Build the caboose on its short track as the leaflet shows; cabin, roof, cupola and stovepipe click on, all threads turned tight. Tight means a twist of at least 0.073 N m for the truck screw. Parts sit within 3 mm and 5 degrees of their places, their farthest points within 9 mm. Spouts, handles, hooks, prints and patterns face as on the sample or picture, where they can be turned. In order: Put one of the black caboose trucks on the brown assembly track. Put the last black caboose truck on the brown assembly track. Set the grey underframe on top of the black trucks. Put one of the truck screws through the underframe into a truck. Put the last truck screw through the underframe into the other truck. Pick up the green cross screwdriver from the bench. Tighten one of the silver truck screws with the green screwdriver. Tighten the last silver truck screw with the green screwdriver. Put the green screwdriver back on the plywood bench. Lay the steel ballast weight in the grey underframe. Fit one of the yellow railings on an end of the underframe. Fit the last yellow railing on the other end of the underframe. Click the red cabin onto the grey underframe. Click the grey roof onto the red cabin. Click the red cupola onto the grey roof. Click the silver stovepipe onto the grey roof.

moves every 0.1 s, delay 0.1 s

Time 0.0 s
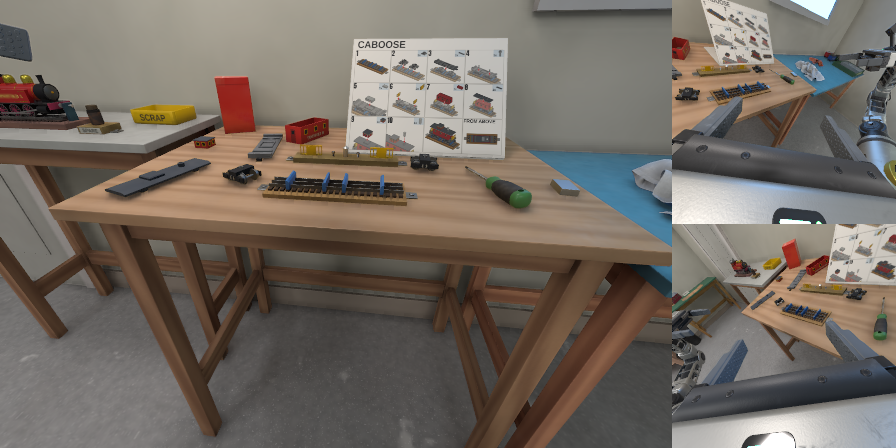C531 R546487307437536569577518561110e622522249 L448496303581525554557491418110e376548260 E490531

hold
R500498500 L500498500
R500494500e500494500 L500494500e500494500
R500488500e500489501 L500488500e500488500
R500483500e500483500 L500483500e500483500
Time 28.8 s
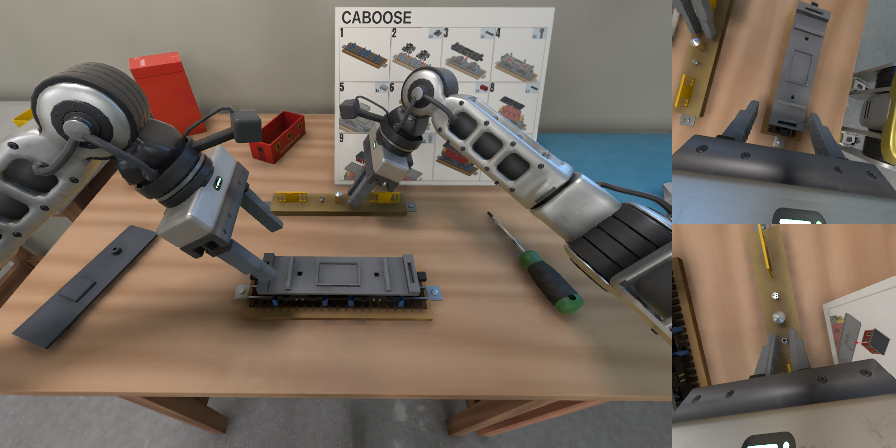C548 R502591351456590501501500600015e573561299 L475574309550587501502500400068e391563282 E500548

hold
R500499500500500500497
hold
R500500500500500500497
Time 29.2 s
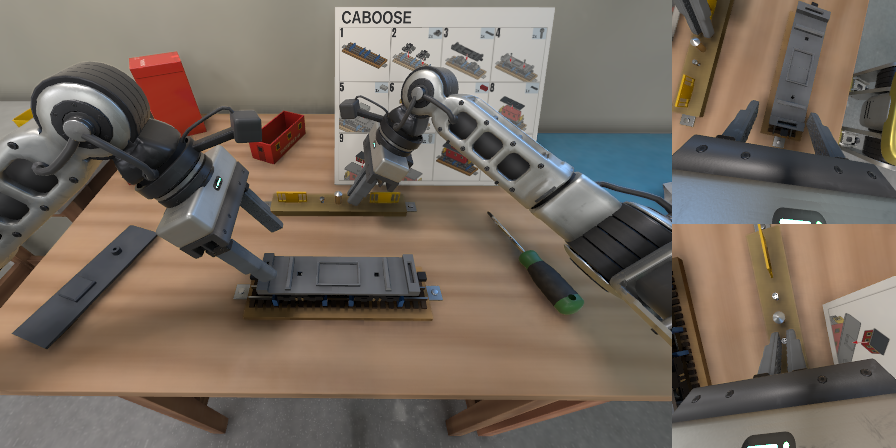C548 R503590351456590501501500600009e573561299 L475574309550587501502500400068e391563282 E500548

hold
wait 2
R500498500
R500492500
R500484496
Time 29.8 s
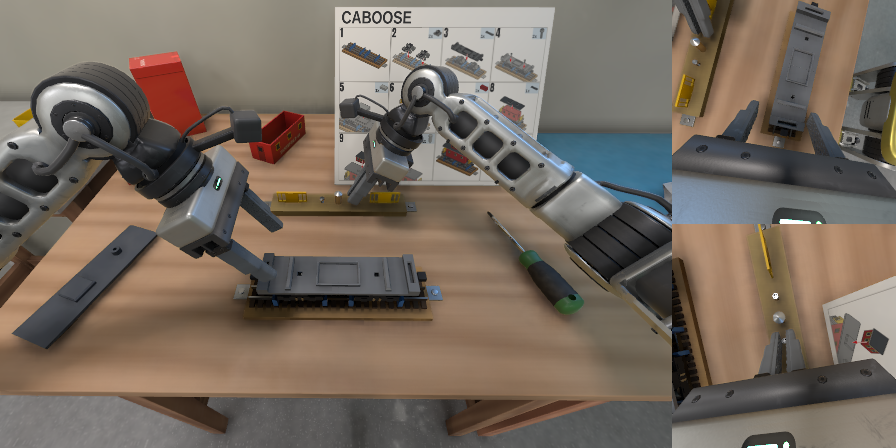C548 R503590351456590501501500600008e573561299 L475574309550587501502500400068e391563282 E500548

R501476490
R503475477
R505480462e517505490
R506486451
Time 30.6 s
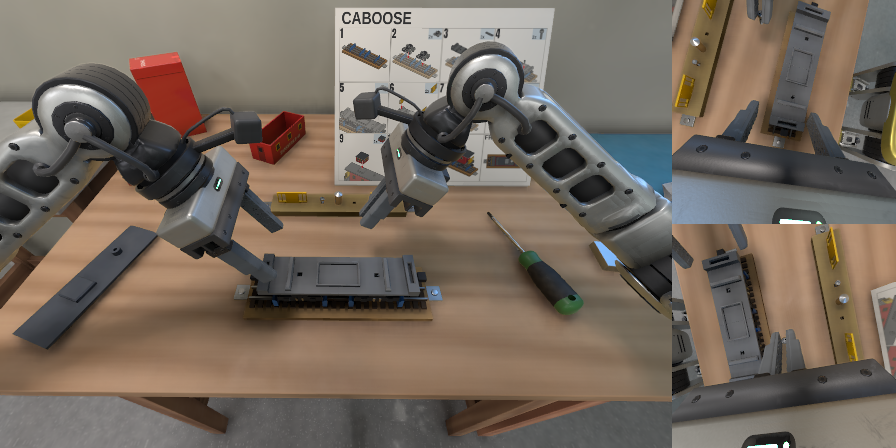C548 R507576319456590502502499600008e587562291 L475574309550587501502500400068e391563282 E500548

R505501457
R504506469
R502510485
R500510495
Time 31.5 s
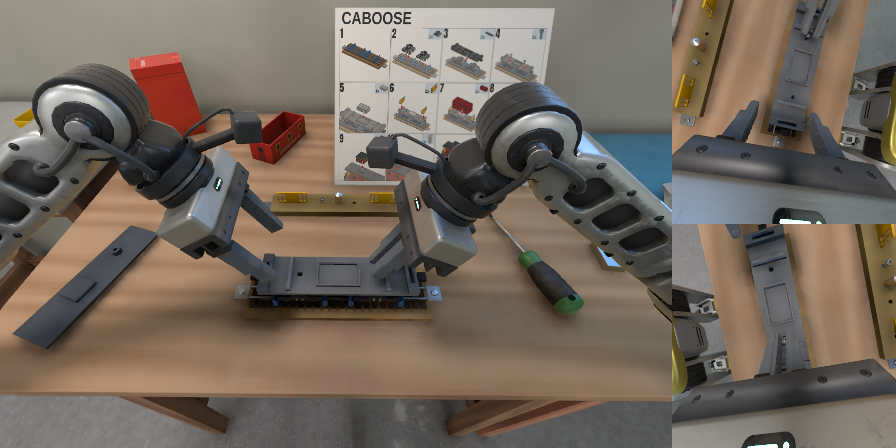C548 R508579305456590501502500600008e592565285 L475574309550587501502500400068e391563282 E500548

R499506500
R500505500
R500504500
R500504500
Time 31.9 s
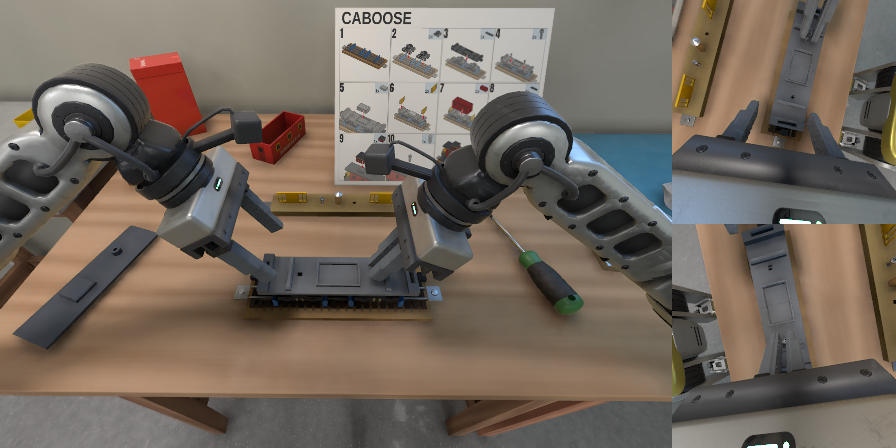C548 R508581305456590501501500600008e592566285 L475574309550587501502500400068e391563282 E500548

hold
hold
hold
R500500500500500500511
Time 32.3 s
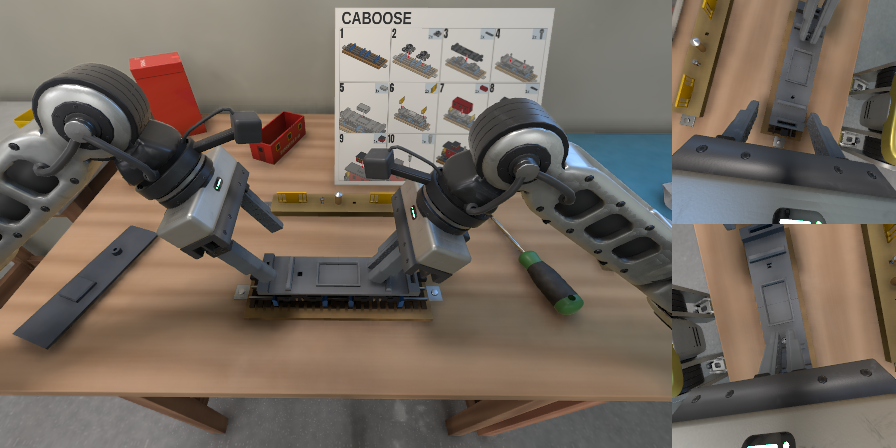C548 R508582305456590501502500600008e592567284 L475574309550587501502500400068e391563282 E500548

hold
hold
hold
R500498500 L501501503500500500497
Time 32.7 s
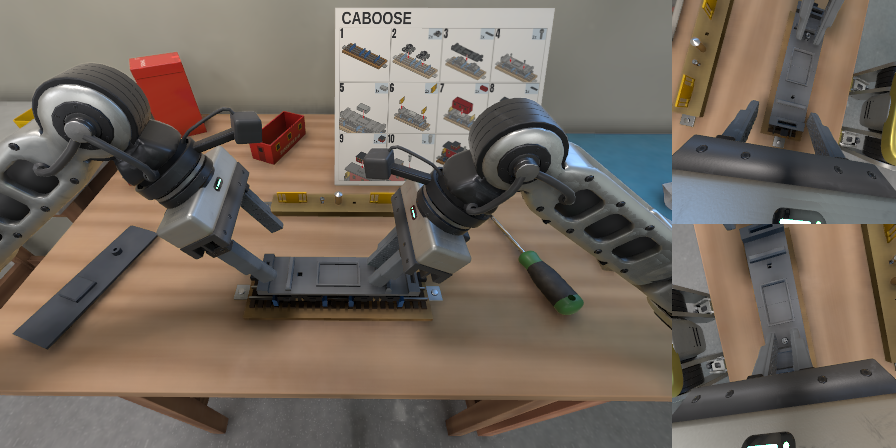C548 R508582305456590501502500600019e592567284 L475574309550587501502500400068e391563282 E500548

R500494500 L503501509
R502488501 L507501519500501501497
R506482502500501501500 L510502530
R512483505500501503500e508497496 L514503541500501502497
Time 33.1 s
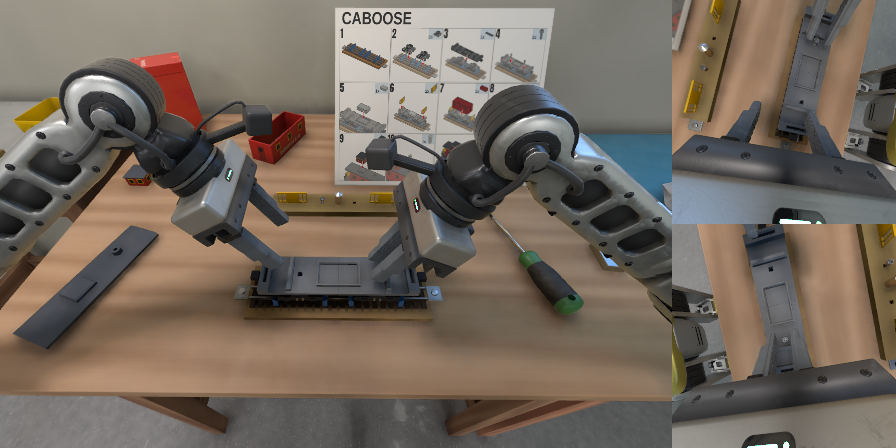C548 R508578305456590501502500600019e592565285 L477575315549587501501500400062e394563284 E500548

R519489507500502504500e516499487 L517504548500501502500
R519496507500502504500 L519504552500501502497
R514499505500502503500 L518505552501501502500
R507500503 L516507549501501502497
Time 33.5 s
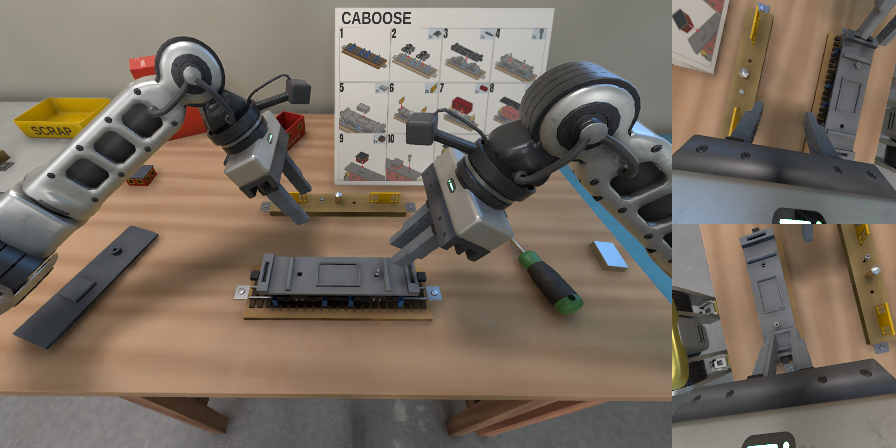C548 R515574308451587502504500600019e597564281 L485577335547588499499499400056e406561294 E500548

R503500502 L514510543501500502500
L511511531501500502497
L506513516
L502510506501500500497
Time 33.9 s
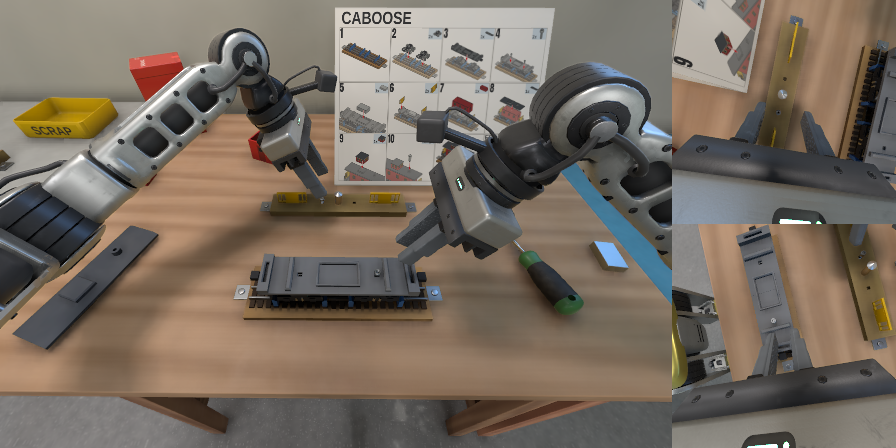C548 R517574309450587503505500600019e599564279 L490581350544590499498500400050e418556302 E500548

hold
L500501500500500500497
L500500500
L500500500500500500497
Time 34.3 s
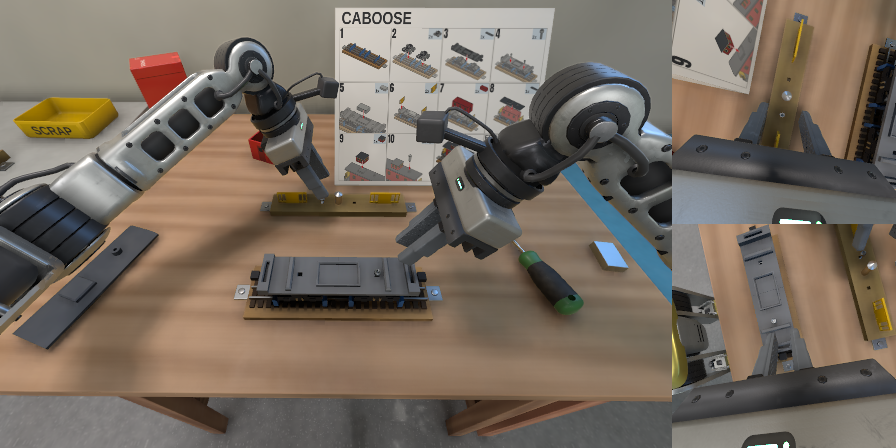C548 R517574309450587503505500600019e599564279 L490583351544590499498500400044e419557302 E500548

hold
L500500500500500500497
hold
L500500500500500500497
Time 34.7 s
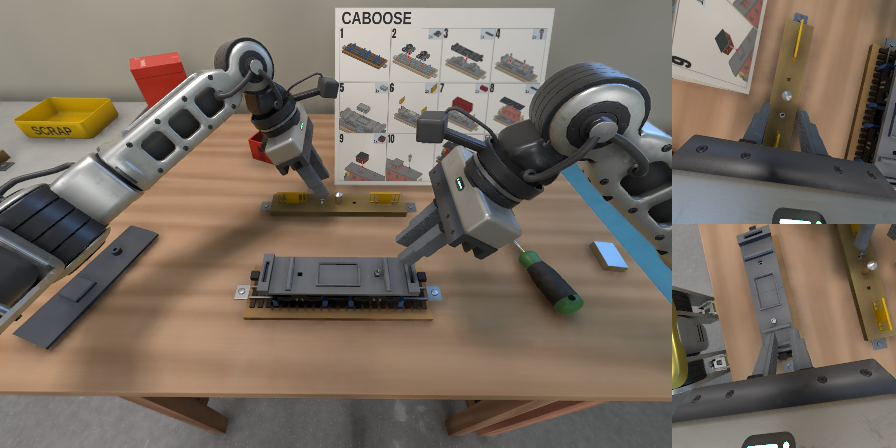C548 R517574309450587503505500600019e599564280 L490583351544590499498500400038e419557302 E500548

hold
L500500500500500500497
hold
L500500500500500500497
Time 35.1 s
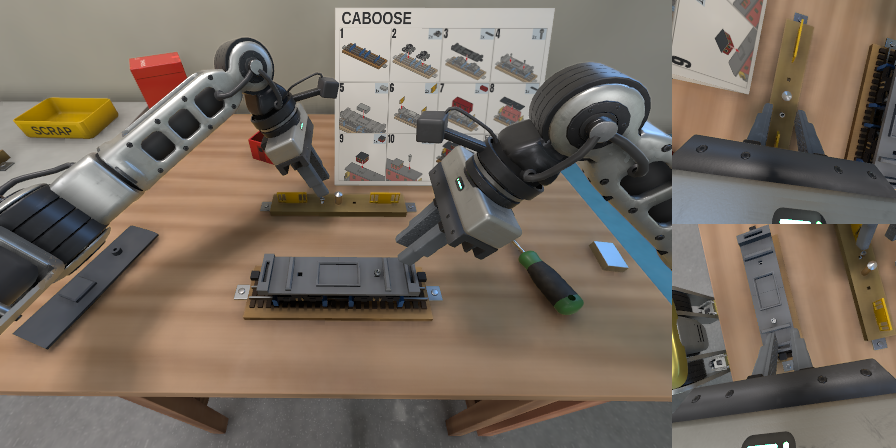C548 R517574309450587503505500600019e599564280 L490583351544590499498500400032e419557302 E500548

hold
L500500500500500500497
L500502500
L500507500500500500497
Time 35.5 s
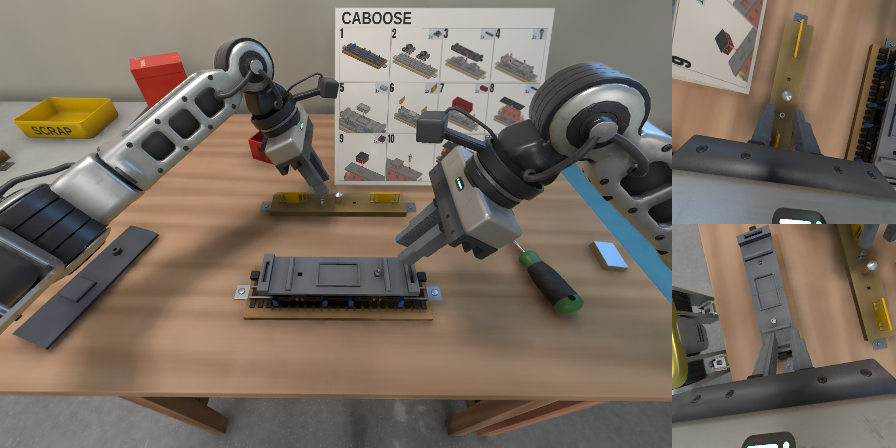C548 R517574309450587503505500600019e599564280 L490583351544590499498500400026e419557302 E500548

L500512499
L500515499500499499497
L500515499
L500512500500500500497
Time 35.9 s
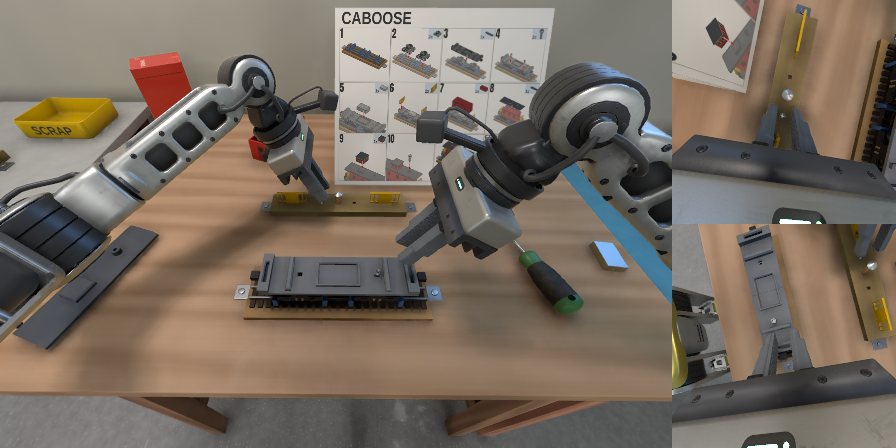C548 R517574309450587503505500600019e599564280 L490588351545589499499500400020e419559301 E500548

L500507500
hold
L500501500
hold
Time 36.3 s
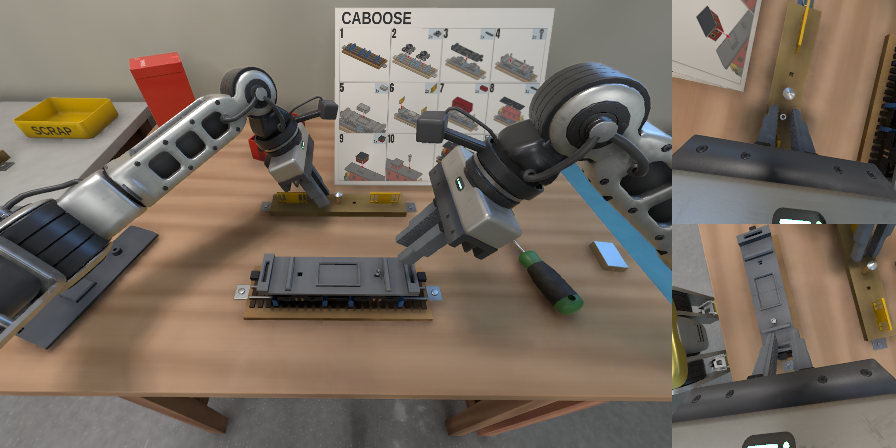C548 R517574309450587503505500600019e599564280 L490591351545590499499500400017e418560300 E500548

L500500500500500500497
L500500500500500500496
L500500500500500500497
hold
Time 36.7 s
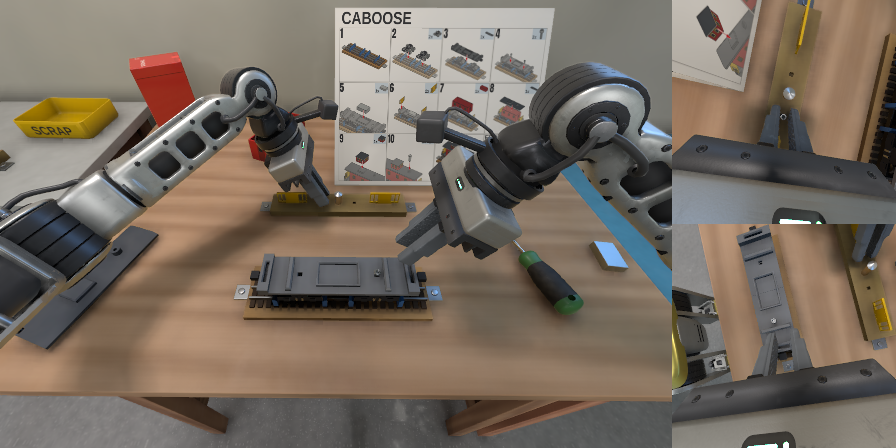C548 R517574309450587503505500600019e599564280 L490591351544590499499500400011e418560300 E500548

L500500500500500500497
hold
hold
L500497500
L500491500
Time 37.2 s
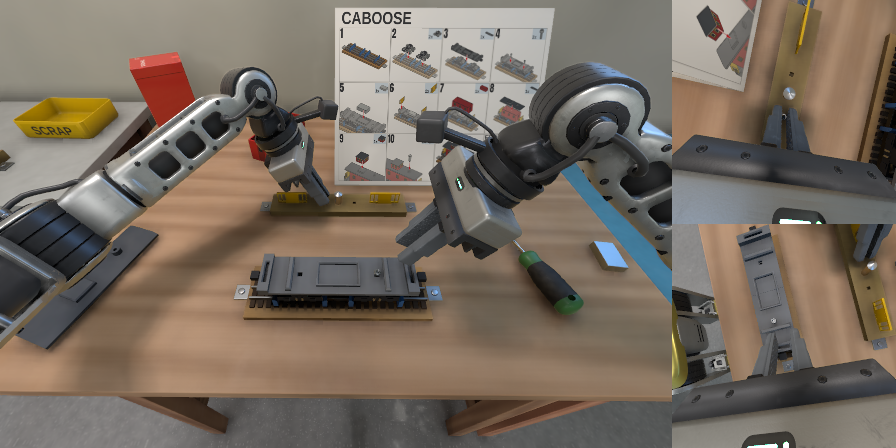C548 R517574309450587503505500600019e599564279 L490591351544590499499500400008e418560300 E500548

L500483496
L499475489e497496501
L496475475
L494480460
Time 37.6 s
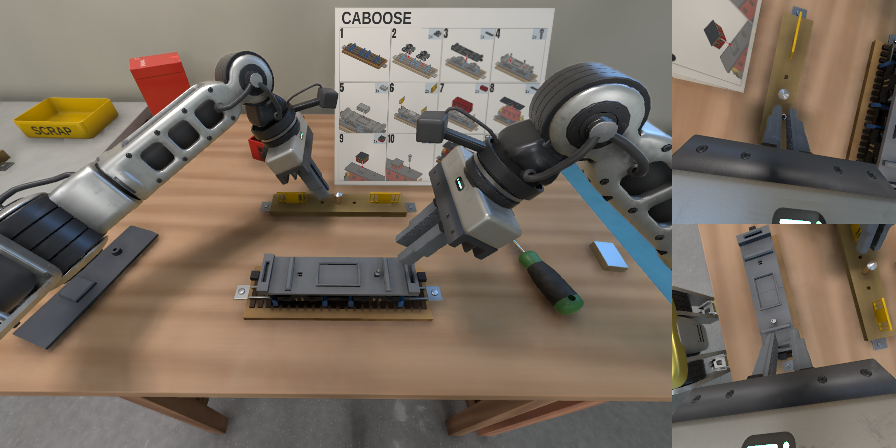C548 R517574309450587503505500600019e599564279 L490584349545590499499500400008e418559301 E500548

L493486451
L493489447
L493491447
L493491448
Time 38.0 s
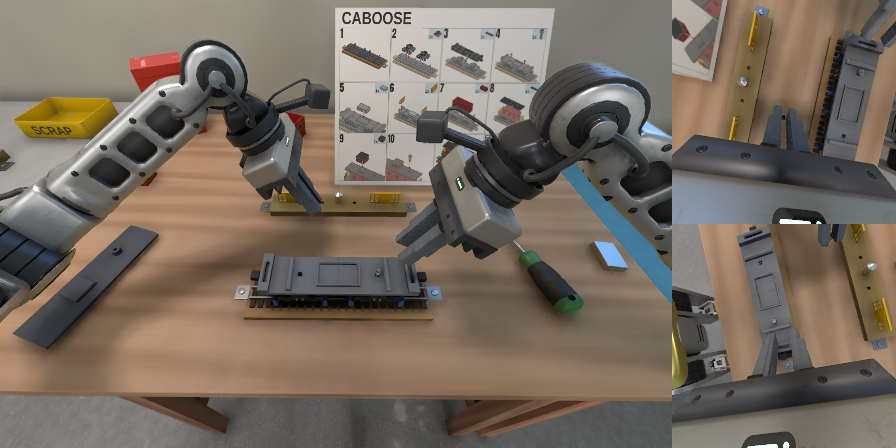C548 R517574309450587503505500600019e599564280 L487577330544590500499501400008e408561296 E500548

L493495451
L494501457
L497506470
L499510486
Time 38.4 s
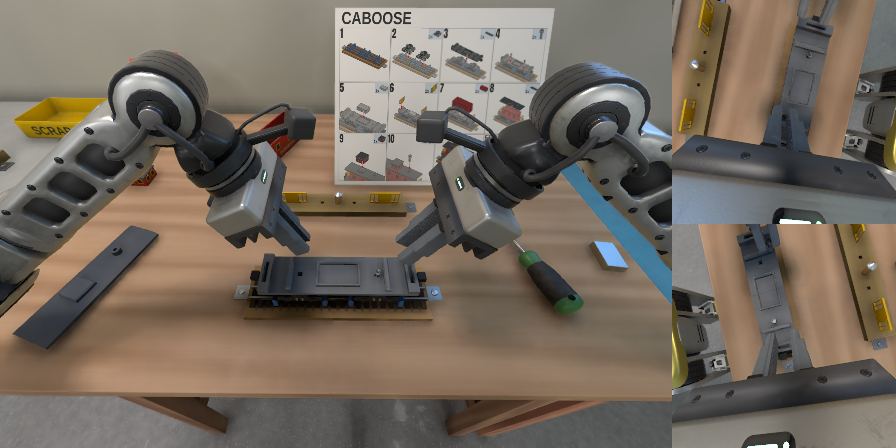C548 R517574309450587503505500600019e599564280 L484575308544590500499501400008e400563289 E500548

L500509496
L500505500
hold
hold
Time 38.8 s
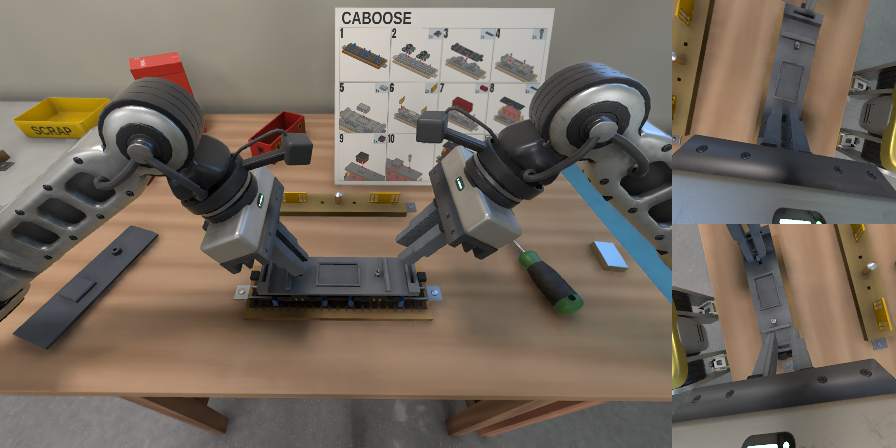C548 R517574309450587503505500600019e599564280 L484578306545590500499500400008e399565288 E500548

hold
L500503499
L500506499
L500507499
L501506500
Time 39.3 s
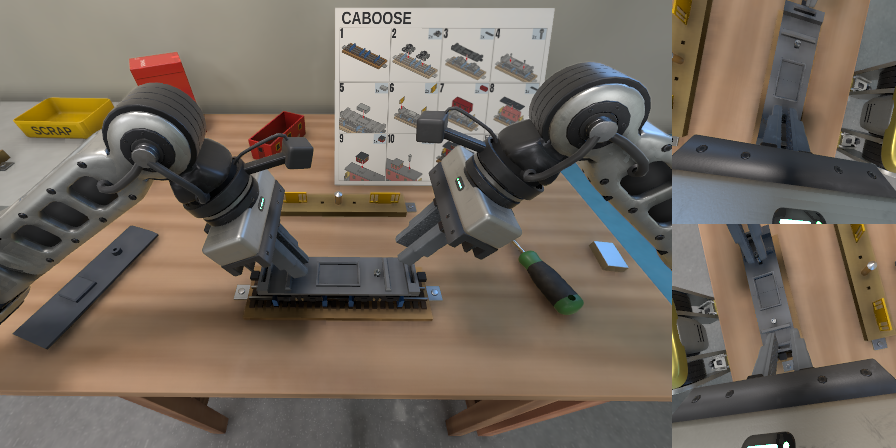C548 R517574309450587503505500600019e599564280 L484579306544590499499500400008e399565287 E500548

L501505500
L500504500
hold
hold
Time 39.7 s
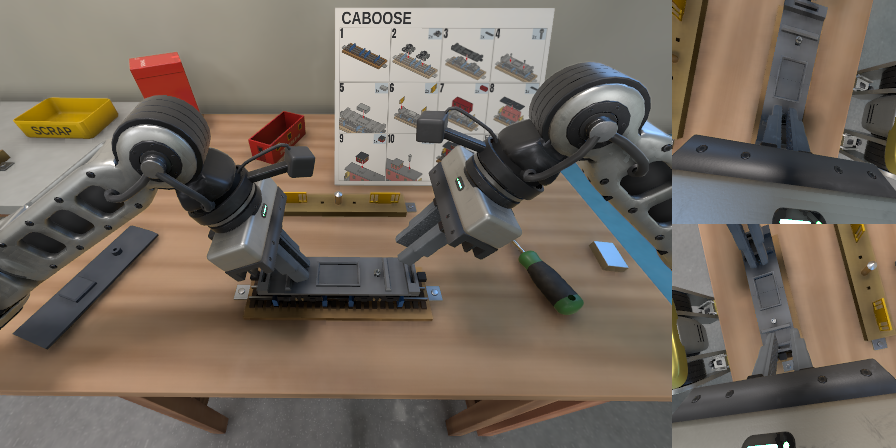C548 R517574309450587503505500600019e599564280 L484582305545590499499500400008e399566286 E500548

L500500500
hold
L500500500500500500511
hold
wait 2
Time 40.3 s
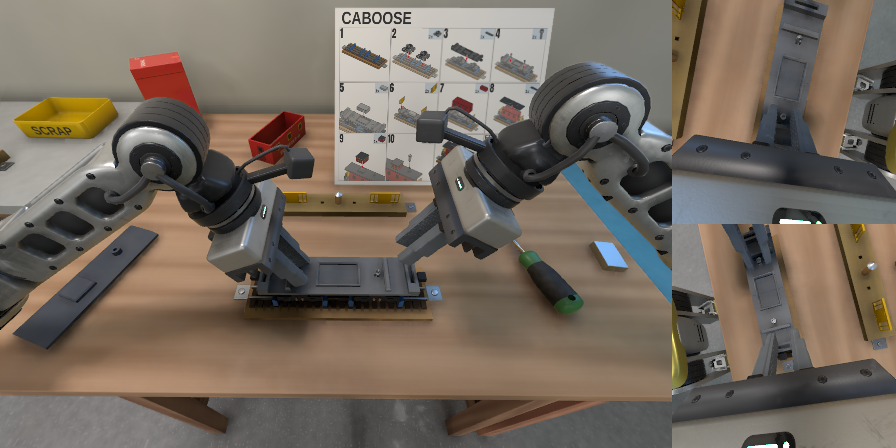C548 R517574309450587503505500600019e599564280 L484582305544590499499500400019e399566286 E500548

R501500500
R505501501499504500500 L500497500
R512502503498508499505 L500494500
R523502505497515497500 L498488500e502498503
R532503507496522495504 L494484501
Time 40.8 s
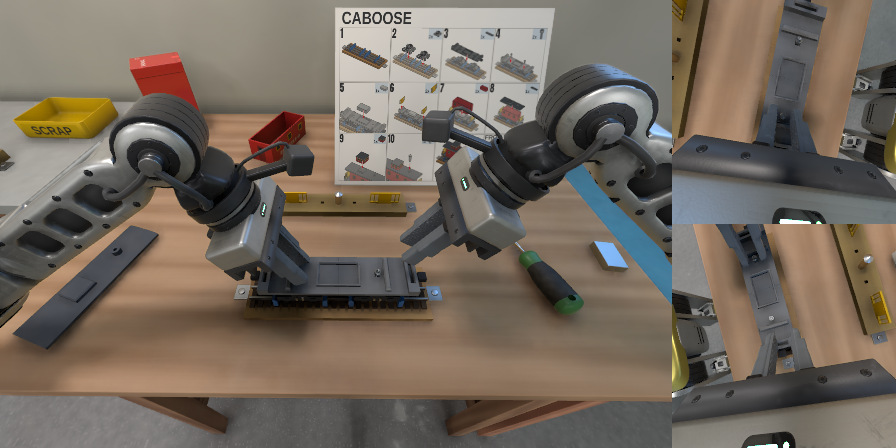C548 R519575309451587504511501599024e601563278 L484581305545590499499500400019e399566287 E500548

R538504508496526494500 L485483502
R540504509496528494503 L475484503500499500500
R541504509495528494500 L468486503500499500500
R541504509495528494504 L464489503500499501500
